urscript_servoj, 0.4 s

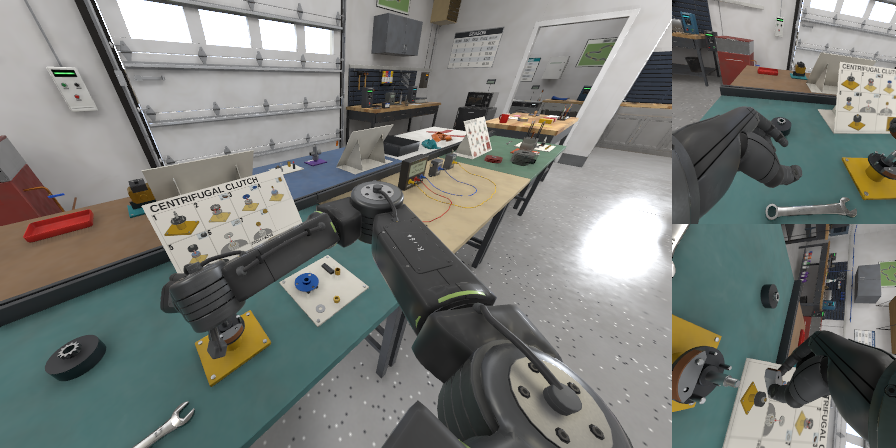R joints 95 33 -96 124 36 -78 29, 521 -51 174, 57 -41 -72, 58 81 0, 7, tips 13 24 104, 13 51 106, 5 37 58, -8 34 52, -17 32 46. L joints 66 97 -68 139 68 -32 88, 432 233 203, 20 -72 -67, -97 -26 -1, 18, tips 13 -18 105, 12 -61 106, 5 -37 62, -8 -33 55, -18 -33 50. Torso joints 653. Base. Camera 120 -57 543, 63 -56 -54, -66 -75 0
servoj([1.6629, 0.5828, -1.6753, 2.1605, 0.6369, -1.3570, 0.5109]) # right
rq_move(232) # right
set_thumb([0.013, 0.024, 0.104]) # right
set_index([0.013, 0.051, 0.106]) # right
set_middle([0.005, 0.037, 0.058]) # right
set_ring([-0.008, 0.034, 0.052]) # right
set_little([-0.017, 0.032, 0.046]) # right
servoj([1.1548, 1.6865, -1.1789, 2.4289, 1.1950, -0.5539, 1.5329]) # left
rq_move(198) # left
set_thumb([0.013, -0.018, 0.105]) # left
set_index([0.012, -0.061, 0.106]) # left
set_middle([0.005, -0.037, 0.062]) # left
set_ring([-0.008, -0.033, 0.055]) # left
set_little([-0.018, -0.033, 0.050]) # left
set_torso([0.653])
set_base([0.000, 0.000, 0.0000])

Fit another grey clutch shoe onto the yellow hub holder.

servoj([1.6706, 0.5320, -1.8548, 2.1513, 0.5105, -1.2276, 0.6279]) # right
rq_move(255) # right
set_thumb([0.014, 0.040, 0.100]) # right
set_index([0.016, 0.036, 0.099]) # right
set_ring([-0.009, 0.034, 0.052]) # right
servoj([1.1518, 1.6862, -1.1833, 2.4293, 1.1863, -0.5492, 1.5373]) # left
set_index([0.013, -0.061, 0.106]) # left
set_little([-0.018, -0.033, 0.049]) # left
set_torso([0.654])
set_base([0.000, 0.000, 0.0001])
